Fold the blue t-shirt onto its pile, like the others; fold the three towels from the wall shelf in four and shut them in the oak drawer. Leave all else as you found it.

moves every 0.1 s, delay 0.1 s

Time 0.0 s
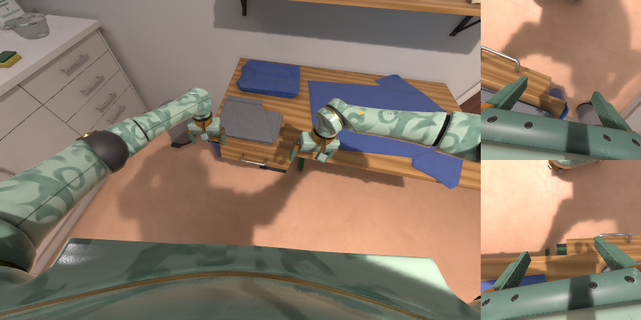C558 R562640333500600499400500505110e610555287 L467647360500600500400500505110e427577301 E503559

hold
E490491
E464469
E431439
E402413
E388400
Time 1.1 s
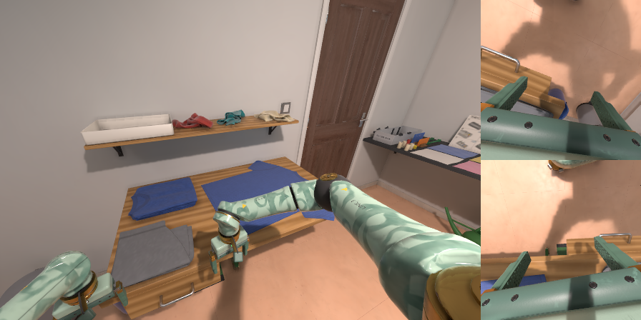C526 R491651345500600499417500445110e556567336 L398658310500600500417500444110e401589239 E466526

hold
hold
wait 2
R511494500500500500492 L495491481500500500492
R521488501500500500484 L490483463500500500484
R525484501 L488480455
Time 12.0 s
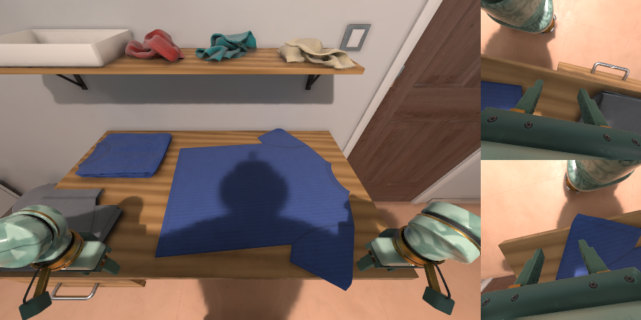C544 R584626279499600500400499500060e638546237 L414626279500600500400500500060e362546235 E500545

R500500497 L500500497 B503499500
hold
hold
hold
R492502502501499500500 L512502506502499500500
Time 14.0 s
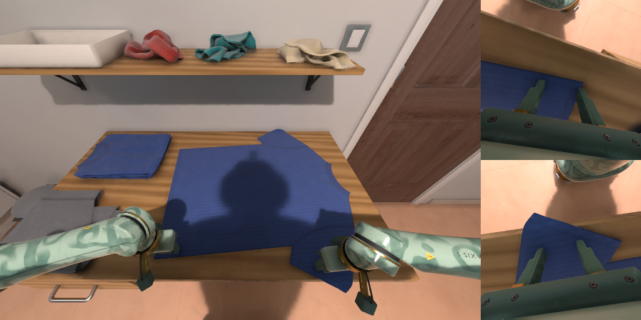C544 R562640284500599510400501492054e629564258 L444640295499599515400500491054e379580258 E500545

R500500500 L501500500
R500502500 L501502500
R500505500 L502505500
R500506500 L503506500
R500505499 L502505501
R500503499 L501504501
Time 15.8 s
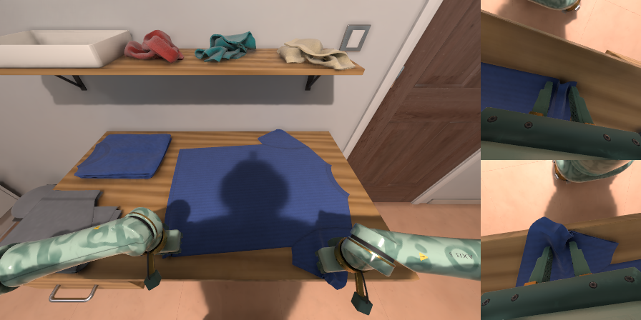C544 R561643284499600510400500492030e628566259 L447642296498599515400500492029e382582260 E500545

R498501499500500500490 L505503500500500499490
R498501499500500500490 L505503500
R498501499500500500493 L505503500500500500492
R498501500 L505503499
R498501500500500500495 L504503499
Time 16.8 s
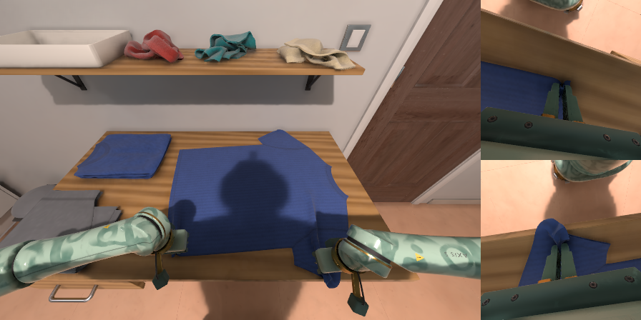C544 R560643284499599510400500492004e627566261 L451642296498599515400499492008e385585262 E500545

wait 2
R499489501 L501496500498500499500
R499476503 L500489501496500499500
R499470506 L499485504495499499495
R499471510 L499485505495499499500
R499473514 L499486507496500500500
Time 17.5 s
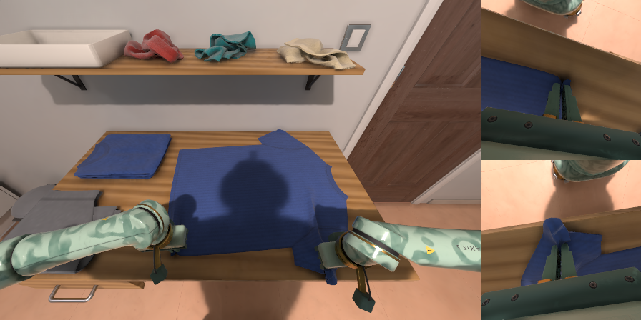C544 R559634285499599511400500492004e628562262 L451638297499599510400500491004e385582264 E500545

R498474517 L499487509496500500500
R497476520500501500500 L499487511495500500500
R498477523 L499488512495500499500
R498479526 L499489513496500499500
R497480529500501500500 L499489514496500500500
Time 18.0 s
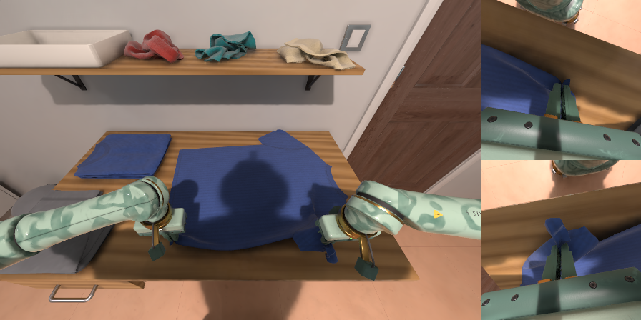C544 R559621295499599510400500493004e627556267 L451631302500600502400500491004e385578270 E500545

R497482531 L499490516496500500500
R497484533501501500500 L499492517496500500500
R497487535 L498493517496500500500
R497489536501501500500 L498494518496500499500
R496492538 L498495519496500499500
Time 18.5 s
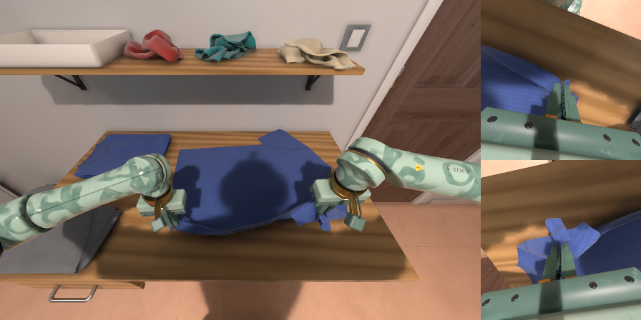C544 R557612313500599510400500494004e622552275 L450626311501600494400500491004e388574276 E500545

R496495538501501500500 L498496519496500500500
R497497538501501500500 L498497519496500500500
R497499538501501500500 L498499519496500500500
R497502537501501500500 L499501519496500500500
R497505536501501500500 L499502518496500500500
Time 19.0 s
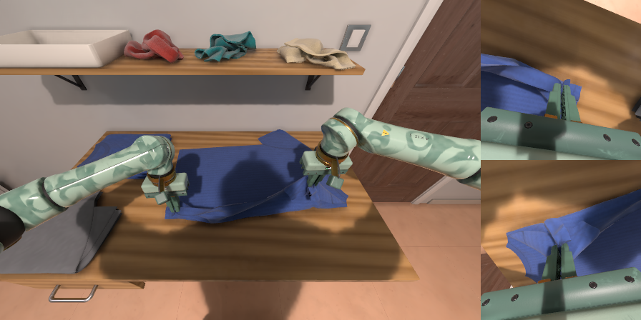C544 R555609334500599511400500496004e613551285 L449625321501599485400500491004e393572282 E500545

R497509535501501500500 L498504517496500500500
R497511534501501500500 L498504517496500499500
R497514532501501500500 L499506516496500499500
R498516530501501500500 L499507515496500500500
R498518527501501500500 L499508514496500500500
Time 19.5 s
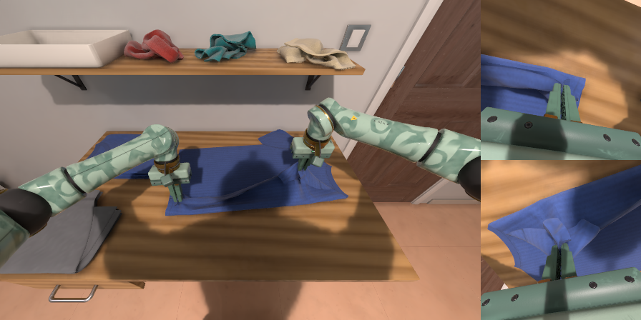C544 R553614353500599511400500498004e602553293 L448627331503597476400501491004e401572288 E500545

R498520524 L499509512496500500500
R498522521501501499500 L499510510496500500500
R499524518 L499511509497500500500
R499525515501501500500 L499512508497500500500
R499526511 L499513505496500500500
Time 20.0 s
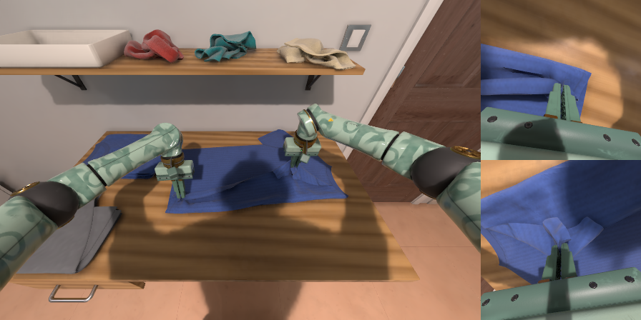C544 R552625366500599511400500500004e589558299 L448632338503595468400500491004e410573293 E500545

R500527507 L500513503496500500500
R500526504 L500512502496500500500
R500516502 L500507501
hold
hold
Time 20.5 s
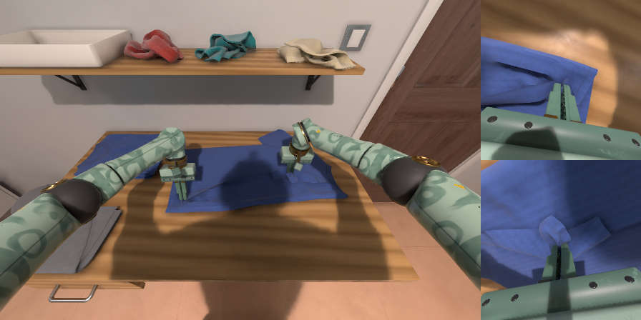C544 R552638370500599512400500500004e580564300 L447639340503592461400500491004e418575295 E500545

hold
R500500499
R500498498 L500499499
R501488491 L500494497501500500500
R501477483500499500500 L500488494503500500500
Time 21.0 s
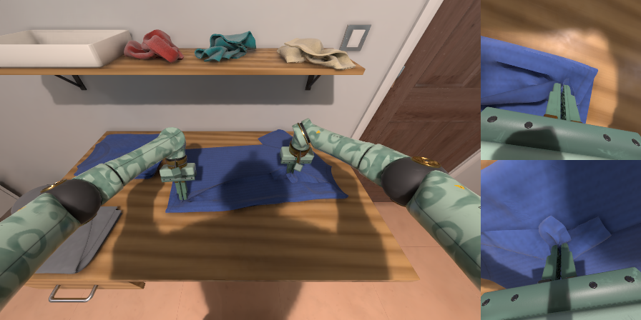C544 R552638370500599512400500500004e581564300 L447639340503592462400500491004e418575295 E500545

R502472479 L500485491503500500500
R502472478 L500486491503500500500
R502472479499499500500 L500486492503500500500e486499494
R502472479 L500486492503500500500
R502472479500499500500 L500486492503500500500
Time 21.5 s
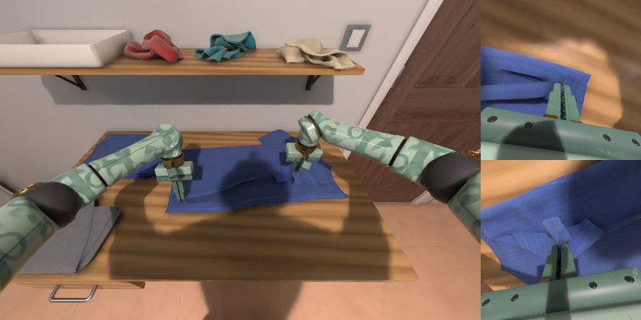C544 R553625360500599512400500499004e595557296 L448632336503594467400500491004e409573292 E500545

R502473479500499500500 L500486492502500500500
R502474479 L500486492502500500500
R502476480 L500487492503500500500
R502476480 L501488492503500500500
R502477480 L501488492503500501500
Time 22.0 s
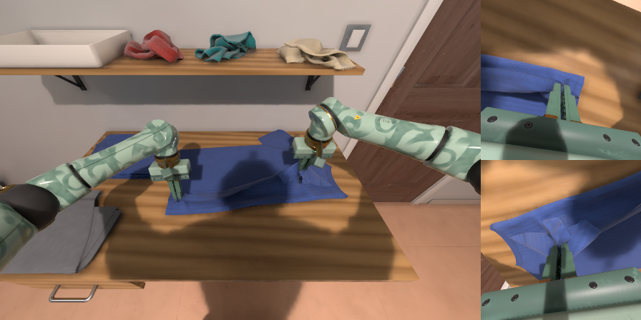C544 R554611349500599513400500498004e605549292 L448625332503596473400500491004e402571289 E500545

R502477480 L501488492503501501500
R502477480 L500488492503500500500
R502476480 L500487492503500500500
R502479480 L500489492503500500500
R502495479 L501497490503500500500
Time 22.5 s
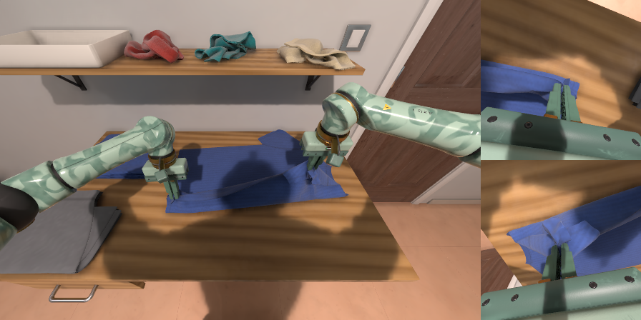C544 R555598339500599513400500498004e612543287 L448618328502598479400500491004e397567287 E500545

R502511479 L502505488504500500500
R502518478 L502508487504500500500
R502519478 L501509487504500500500
R502519477 L501509487504500501500
R502519478 L501509487504500501500
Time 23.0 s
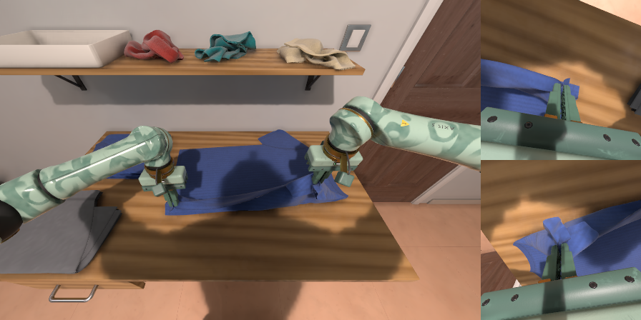C544 R556602327500599512400500498004e617545282 L449620322502599486400500491004e392569283 E500545

R501518480 L501510487504500500500e495511489
R501518481 L501511488504500500500
R502517481 L500511488503500500500
R502517481 L501511488503500500500
R502518481 L502511488503500500500
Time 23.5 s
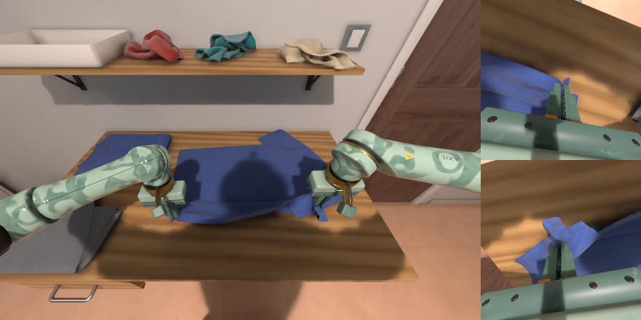C544 R557612316500599512400500498004e621550277 L449626315501600493400500491004e389574277 E500545

R502518481 L501511488503500501500
R501518481 L501511488503500501500
R501516483 L501509489503500500500
R501509489 L500506493502500500500
hold
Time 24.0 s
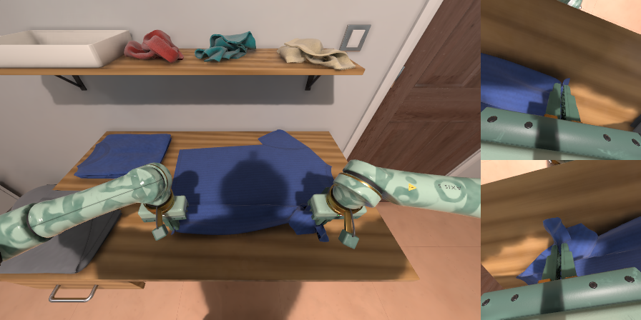C544 R557622306500599512400500498004e623554272 L450632309500600499400500491004e387578273 E500545

hold
hold
R500500500
hold
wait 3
R501505493499499500500 L500502496
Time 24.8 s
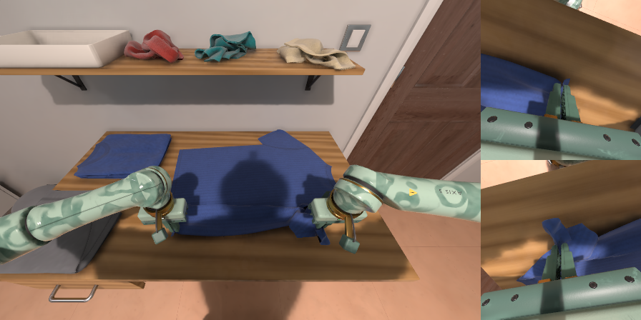C544 R558623305500599512400500498004e624555272 L450633309500600500400500491004e387578272 E500545

R502510486497499500500 L501504492
R502512484497499500500 L501505490
R502512484497499500500 L500505490
R502512483497499500500 L500505490
R502511483497499500500 L500504490
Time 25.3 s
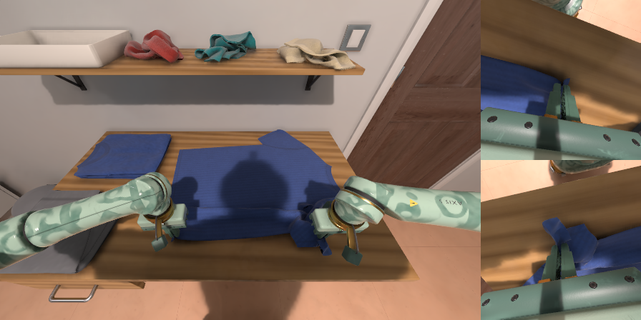C544 R558628299500600508400500496004e625557270 L450635305500600500400500491004e386579270 E500545

R502511484497500499500 L500504491
R501512484496500499500 L500505491
R501512484496499500500 L500505490
R502511484497499500500 L501504490
R502507482497499500500 L501503487
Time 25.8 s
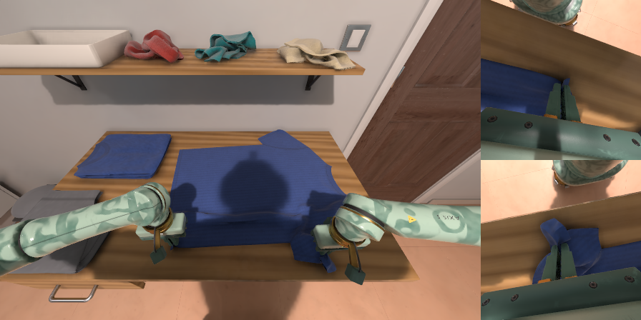C544 R559635290500600501400500495004e625559268 L450638300500600500400500491004e385580268 E500545

R502504480496500500500 L501502484499500500500
R502503480496500500500 L501502482
R502503480496500500500 L502501482498500500500
R502503480496500500500 L502501482
R502503480496500499500 L501501482498500499500
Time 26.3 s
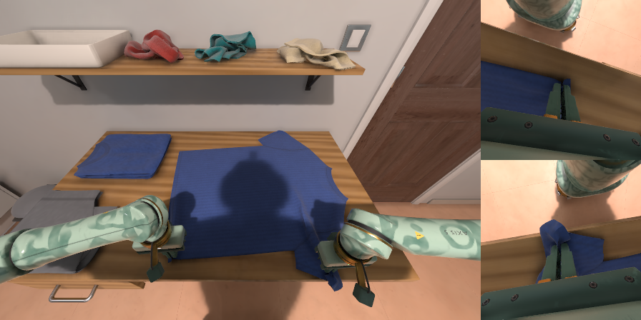C544 R560637280500600495400500494004e627561264 L451639292500600499400500491004e384581265 E500545

R501502480496500499500 L501502482
R501502480496500500500 L501502482498500500500
R502503480495500500500 L502501482
R502503481496500500500 L502501484499500500500
R501501488498500500500 L501500490
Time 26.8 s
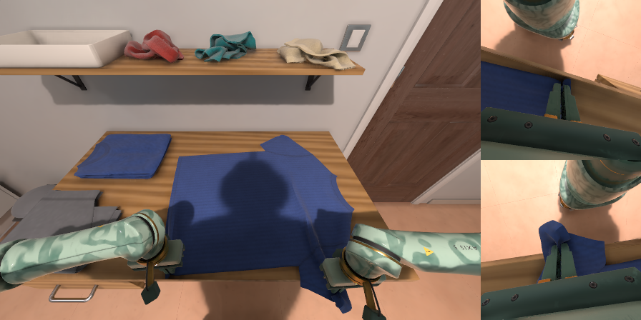C544 R561639269501599487400500494004e628562262 L451640282500600496400500491004e383582262 E500545

L500500496
hold
hold
hold
hold
R499493507 L500497504499500500500
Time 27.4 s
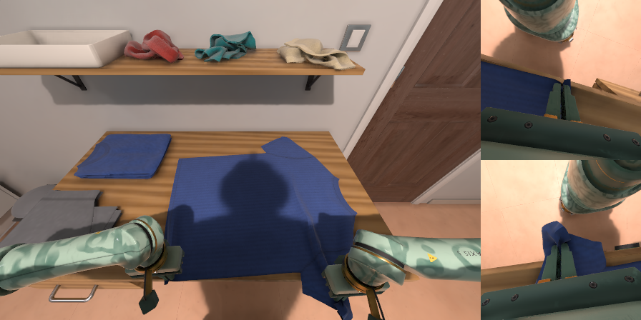C544 R561639266501599485400500494004e628562261 L452640279501600495400500491004e382582261 E500545

R498486515501501500500 L500494508
R498484519 L499493510499500500500
R499484518501501500500 L499493509499500500500
R499484518502500500500 L499493509499500500500
R499484518502501500500 L499493509499500500500
